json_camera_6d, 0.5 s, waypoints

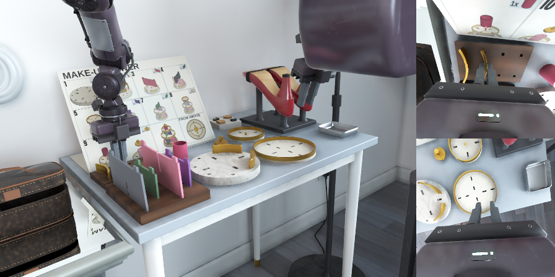R 265 -103 1005, -9 80 59, 90 -19 40, 20. L -227 65 960, 6 95 32, 80 -23 55, 5. Base. Camera 389, -6 -95 -32
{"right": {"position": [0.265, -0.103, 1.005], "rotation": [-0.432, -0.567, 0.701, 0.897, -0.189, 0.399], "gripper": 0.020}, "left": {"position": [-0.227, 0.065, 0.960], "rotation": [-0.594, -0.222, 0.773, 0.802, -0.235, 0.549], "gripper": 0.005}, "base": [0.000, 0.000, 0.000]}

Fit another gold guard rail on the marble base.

{"right": {"position": [0.265, -0.103, 1.005], "rotation": [-0.432, -0.567, 0.701, 0.897, -0.189, 0.399], "gripper": 0.020}, "left": {"position": [-0.223, 0.042, 0.953], "rotation": [-0.618, -0.214, 0.757, 0.784, -0.242, 0.572], "gripper": 0.000}, "base": [0.000, 0.000, 0.000]}
